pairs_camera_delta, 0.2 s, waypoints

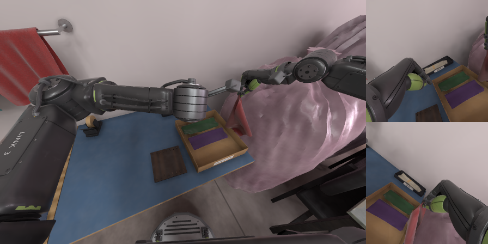R 242 -120 513, -16 51 84, -47 -79 39, 0, tips 13 41 125, 17 50 125, 7 45 63, -10 43 56, -22 42 51. L 39 -57 459, 21 38 90, 28 86 -43, 0, tips 8 -50 122, 19 -40 122, 6 -46 63, -10 -43 56, -22 -41 51. Base. Head -3 46. Camera 1424, 0 -69 -72

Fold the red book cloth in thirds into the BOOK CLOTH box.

R: position x=+0 y=+0 z=+0 thumb thumb_x=+4 thumb_y=+22 thumb_z=-8 index index_x=+4 index_y=-20 index_z=-8 middle middle_x=+0 middle_y=+0 middle_z=+0 ring ring_x=+0 ring_y=+0 ring_z=+0 little little_x=+1 little_y=-1 little_z=+1 | L: position x=+0 y=+0 z=+0 rotation rx=+0.0 ry=+0.1 rz=+0.1 thumb thumb_x=+7 thumb_y=+6 thumb_z=+3 index index_x=-2 index_y=-11 index_z=+4 middle middle_x=+0 middle_y=+2 middle_z=+8 ring ring_x=+0 ring_y=+2 ring_z=+7 little little_x=+1 little_y=+2 little_z=+6 | base forward=+0 left=+0 turn_left=+0.0 | head pan=-0.1 tilt=+0.0
